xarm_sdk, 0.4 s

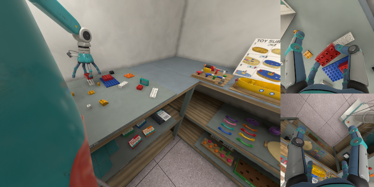R 456 -360 351, 0 0 -100, 1 100 0, 126, tips 0 -73 123, 72 0 123, 0 72 123, -72 0 123. L 216 710 91, -17 -1 -99, -12 99 1, 57, tips 0 34 122, 76 0 122, 0 -36 122, -78 0 121. Base. Head 52 34. Camera 131 69 326, 51 65 -57, 78 -62 0
right.set_servo_cartesian([456.1, -360.0, 350.7, -179.8, -0.1, 179.5])
right.set_gripper_position(850)
right.move_thumb(0.0, -72.6, 123.2)
right.move_index(72.4, 0.0, 123.3)
right.move_middle(0.0, 72.5, 123.2)
right.move_ring(-72.5, 0.0, 123.2)
left.set_servo_cartesian([215.5, 710.1, 90.7, 179.3, -9.6, -173.0])
left.set_gripper_position(382)
left.move_thumb(0.0, 34.2, 122.4)
left.move_index(75.6, 0.0, 121.5)
left.move_middle(0.0, -35.9, 122.4)
left.move_ring(-77.7, 0.0, 121.3)
base.move(0.0, 0.0, 0.0)
head.move(51.6, 34.5)

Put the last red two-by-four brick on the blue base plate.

right.set_servo_cartesian([455.6, -360.2, 350.8, -179.8, -0.2, 179.5])
right.move_thumb(0.0, -72.5, 123.2)
right.move_index(72.3, 0.0, 123.3)
right.move_middle(0.0, 72.3, 123.3)
right.move_ring(-72.3, 0.0, 123.3)
left.set_servo_cartesian([249.0, 700.0, 90.4, 179.2, -9.9, -201.8])
left.set_gripper_position(283)
left.move_thumb(0.0, 2.2, 107.2)
left.move_index(75.2, 0.0, 121.7)
left.move_middle(0.0, 8.4, 98.0)
left.move_ring(-77.3, 0.0, 121.5)
base.move(0.1, 0.0, 0.0)
head.move(51.5, 34.5)
